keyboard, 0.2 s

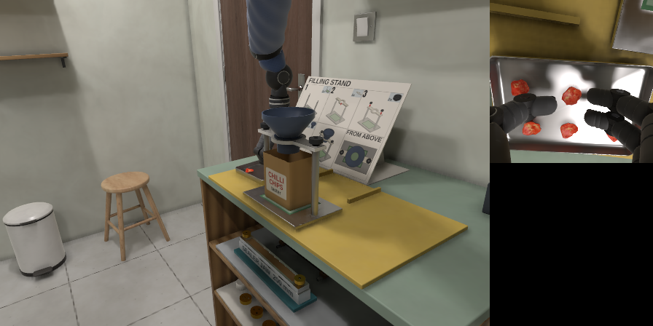R 92 350 950, 0 100 0, -82 0 -58, 34, tips 0 -29 159, 15 28 160, -15 28 160. Base. Camera 386, -2 34 94, 100 5 0

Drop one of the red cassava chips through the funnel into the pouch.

> f11 s1
